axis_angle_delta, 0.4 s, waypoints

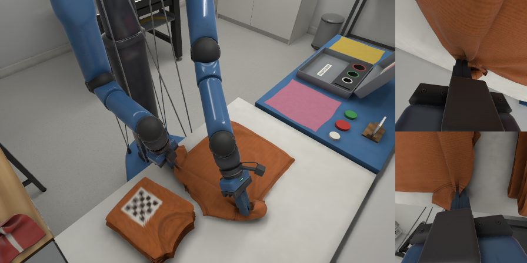R 357 -192 29, 2 21 -98, 13 -97 -21, 4. L 653 -147 34, 62 -17 -76, -5 97 -25, 3. Base. Camera 761 -463 738, -47 47 -75, 72 70 0

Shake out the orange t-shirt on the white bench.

right position: 0.0 -0.1 -0.3; rotation: -0.99 -0.10 -0.01 0.5; gripper: 0.6
left position: 0.1 -0.1 -0.2; rotation: 0.19 -0.11 -0.98 0.1; gripper: 0.0
